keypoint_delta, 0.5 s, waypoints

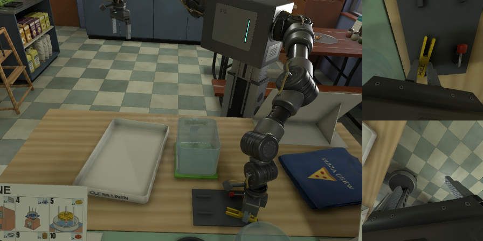R -280 438 1383, 0 100 0, -72 0 69, 110. L 266 758 553, 0 100 0, 32 0 95, 21. Base. Camera 781, 4 57 82, 100 -6 0

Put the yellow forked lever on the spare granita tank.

R500500500 L500450501497500491502500507 B500500500
